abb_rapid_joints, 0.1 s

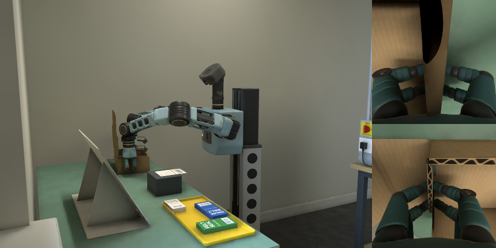R joints 94 34 -92 94 -96 83 145, 534 -117 23, 20 2 -98, -9 100 0, 0, tips 17 -10 128, 19 4 125, -19 5 124, -19 -8 125. L joints 112 21 -123 79 -64 71 143, 534 111 3, 0 0 -100, -8 100 0, 3, tips 19 10 105, 19 -10 104, -19 -10 105, -19 10 102. Torso joints 536. Base. Camera 590 1737 456, -20 -97 -13, -98 21 -1
T_ROB_R: MoveAbsJ [93.6,34.4,-92.3,93.8,-96.5,82.9,144.7], vmax, fine, tool0;
T_ROB_R: g_MoveTo 0.0;
T_ROB_R: Set_thumb [17.5,-10.4,128.4];
T_ROB_R: Set_index [18.6,3.8,124.7];
T_ROB_R: Set_middle [-18.6,5.1,123.8];
T_ROB_R: Set_ring [-18.6,-8.2,125.3];
T_ROB_L: MoveAbsJ [111.8,21.0,-122.8,79.4,-64.2,71.1,142.7], vmax, fine, tool0;
T_ROB_L: g_MoveTo 3.4;
T_ROB_L: Set_thumb [18.6,10.0,105.1];
T_ROB_L: Set_index [18.6,-9.7,104.3];
T_ROB_L: Set_middle [-18.6,-9.7,104.7];
T_ROB_L: Set_ring [-18.6,9.5,101.7];
Set_torso [536.1];
Set_base [0.0,0.0,0.0];

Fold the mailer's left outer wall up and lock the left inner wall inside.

T_ROB_R: MoveAbsJ [93.3,34.1,-92.5,93.1,-96.2,82.8,144.3], vmax, fine, tool0;
T_ROB_R: Set_thumb [17.7,-2.9,125.1];
T_ROB_R: Set_index [18.6,-4.6,120.5];
T_ROB_R: Set_middle [-18.6,-9.0,115.5];
T_ROB_R: Set_ring [-18.6,7.2,116.7];
T_ROB_L: MoveAbsJ [110.0,21.3,-123.2,79.4,-64.6,69.1,142.0], vmax, fine, tool0;
T_ROB_L: g_MoveTo 0.4;
T_ROB_L: Set_thumb [18.6,9.0,103.1];
T_ROB_L: Set_index [18.6,-7.7,101.3];
T_ROB_L: Set_middle [-18.6,-7.7,100.7];
T_ROB_L: Set_ring [-18.6,5.5,100.7];
Set_torso [534.6];
Set_base [0.1,-0.1,0.0];
